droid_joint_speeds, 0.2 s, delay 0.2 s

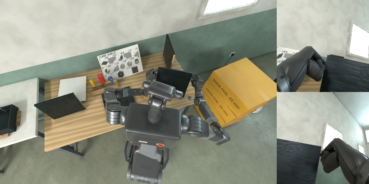R joints 4 49 -24 98 67 30 -1, 533 -301 1010, 88 40 -27, 37 -21 91, 0, tips 21 44 80, 17 51 125, 6 43 75, -10 40 66, -22 39 60. L joints 50 27 -86 96 -56 -67 152, 557 9 1011, 80 -55 -24, -55 -49 -68, 0, tips 21 -44 80, 17 -49 125, 6 -44 74, -10 -40 67, -22 -39 59. Torso joints 357. Base. Camera -281 24 2033, 50 10 -86, 16 -99 -2

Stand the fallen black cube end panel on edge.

[-0.10, 0.03, 0.03, 0.06, -0.05, 0.11, -0.02, 1.00, 0.000, 0.000, 0.000, 0.000, 0.000, 0.000, 0.000, 0.000, 0.000, 0.000, 0.000, 0.000, 0.000, 0.000, 0.000, -0.05, 0.03, -0.02, 0.06, -0.13, -0.06, 0.02, 1.00, 0.000, 0.000, 0.000, 0.000, 0.000, 0.000, 0.000, 0.000, 0.000, 0.000, 0.000, 0.000, 0.000, 0.000, 0.000, 0.000, 0.000, 0.000, 0.00]
